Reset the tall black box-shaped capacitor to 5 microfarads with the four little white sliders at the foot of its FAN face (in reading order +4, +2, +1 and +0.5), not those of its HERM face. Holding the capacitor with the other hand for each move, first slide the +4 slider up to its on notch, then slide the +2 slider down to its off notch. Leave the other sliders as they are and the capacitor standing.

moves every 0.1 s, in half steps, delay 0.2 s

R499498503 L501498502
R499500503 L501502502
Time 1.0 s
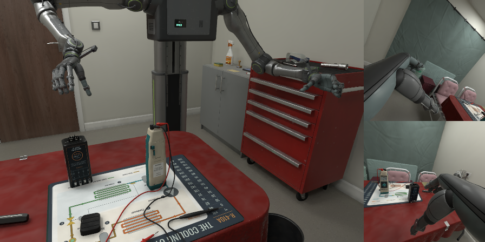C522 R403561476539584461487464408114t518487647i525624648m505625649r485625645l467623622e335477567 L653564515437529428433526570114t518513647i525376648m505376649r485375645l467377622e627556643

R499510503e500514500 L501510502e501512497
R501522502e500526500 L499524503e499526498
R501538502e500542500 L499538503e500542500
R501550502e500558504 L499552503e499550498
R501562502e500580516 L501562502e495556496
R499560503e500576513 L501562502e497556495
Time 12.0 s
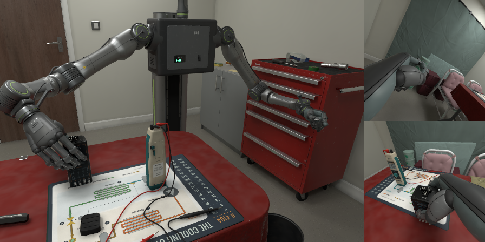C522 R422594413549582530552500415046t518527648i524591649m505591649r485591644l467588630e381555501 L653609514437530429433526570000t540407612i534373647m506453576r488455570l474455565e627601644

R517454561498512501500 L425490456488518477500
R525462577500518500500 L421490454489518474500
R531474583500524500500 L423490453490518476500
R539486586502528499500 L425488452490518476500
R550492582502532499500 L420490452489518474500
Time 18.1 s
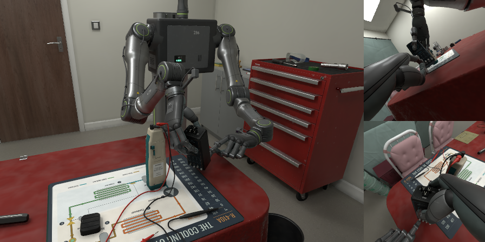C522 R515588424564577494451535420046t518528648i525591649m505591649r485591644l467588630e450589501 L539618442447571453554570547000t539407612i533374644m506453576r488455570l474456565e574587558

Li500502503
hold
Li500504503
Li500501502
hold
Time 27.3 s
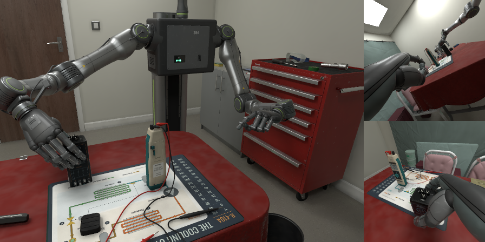C522 R421590412548582531555500416085t518505648i525608649m505608649r485607645l468607630e382552499 L570605471447571453553570547000t539407612i534369645m506453576r488455570l474456565e592603583

R448390509
R445406529
R451428540
R460446539
R477466528
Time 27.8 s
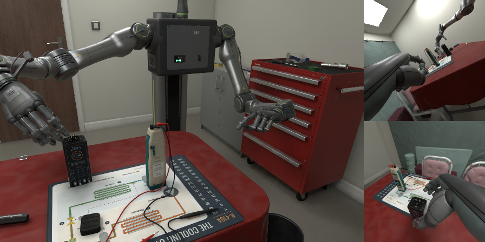C522 R411569411547582531555500416091t518501648i525610649m505610649r485610645l467611628e378539497 L570605471447571453553570547000t539407612i534369645m506453576r488455570l474456565e592603583

hold
hold
R500496504
hold
hold
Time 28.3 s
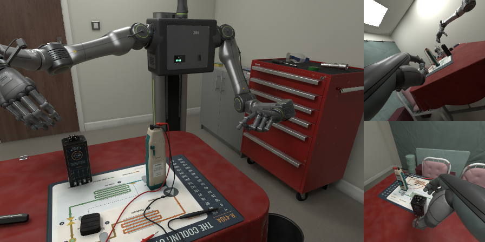C522 R406563416547582531555500416091t518501648i525610649m505610649r485610645l467612628e372535502 L570605471447571453553570547000t539407612i534369645m506453576r488455570l474456565e592603583

hold
hold
hold
hold
hold
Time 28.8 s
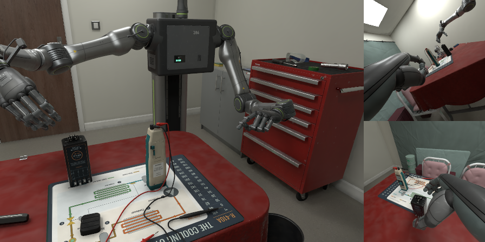C522 R406562416547582531555500416091t518501648i525610649m505610649r485610645l467612628e372535502 L570605471447571453554570547000t539407612i534369645m506453576r488455570l474456565e592603583

hold
hold
hold
hold
hold
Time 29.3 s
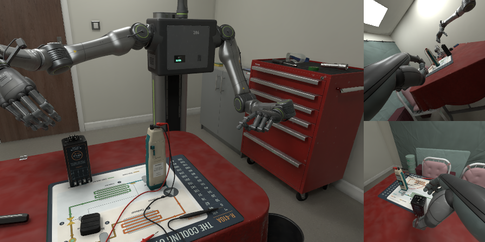C522 R406562416547582531555500416091t518501648i525610649m505610649r485610645l467612628e372535502 L570605471447571453554570547000t539407612i534369645m506453576r488455570l474456565e592603583

done
